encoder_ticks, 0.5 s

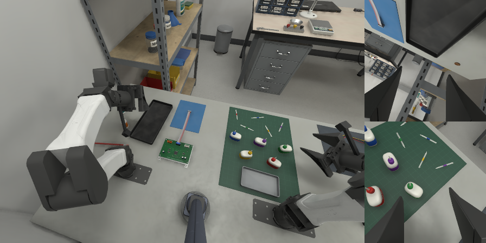R joints -48 -7 130 54 45 71, 318 -362 116, 54 45 -71, 80 -54 27, 75. L joints -25 -40 142 36 61 -6, 295 322 116, 74 -19 -65, 0 96 -28, 73. Camera -89 20 634, 57 16 -80, 28 -96 0
1505,1967,3526,2667,2564,2859,75,1767,1598,3662,2452,2743,1975,73

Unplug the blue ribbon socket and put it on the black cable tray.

1505,1967,3526,2667,2564,2859,75,1929,1536,3681,2477,2880,2082,42
